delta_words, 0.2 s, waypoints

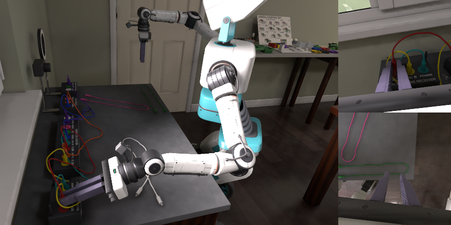R -119 448 1470, 0 100 1, -16 -1 99, 30. L -236 568 503, -90 33 -29, -31 0 95, 12. Base. Camera 1370, 4 47 88, 100 -9 0

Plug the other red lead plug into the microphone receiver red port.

R right 0 tipaway 0 L down 9 away 1 tipaway 0 close 12 B500500500
